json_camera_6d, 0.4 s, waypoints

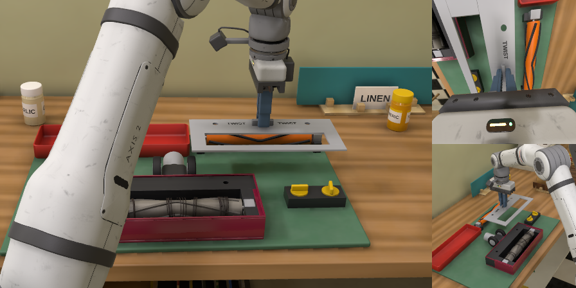R 85 -46 1100, -3 88 47, -8 -47 88, 7. Base. Camera 587, 3 -88 -47
{"arm": {"position": [0.085, -0.046, 1.100], "rotation": [-0.996, 0.013, -0.086, -0.082, -0.472, 0.878], "gripper": 0.007}, "base": [0.000, 0.000, 0.000]}

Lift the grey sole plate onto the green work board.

{"arm": {"position": [0.107, -0.037, 1.128], "rotation": [-0.996, 0.016, -0.084, -0.081, -0.476, 0.876], "gripper": 0.000}, "base": [0.000, 0.000, 0.000]}
